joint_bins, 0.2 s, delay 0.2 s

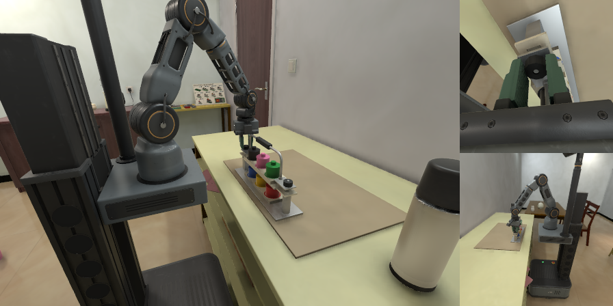R joints -21 21 124 -2 36 -56, 401 130 888, 0 -3 -100, 98 -19 0, 25. Torso joints 486. Base. Camera 90 -632 1181, 28 89 -37, 95 -31 -4

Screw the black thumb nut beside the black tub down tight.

128 128 128 129 129 157 59 128 128 128 128
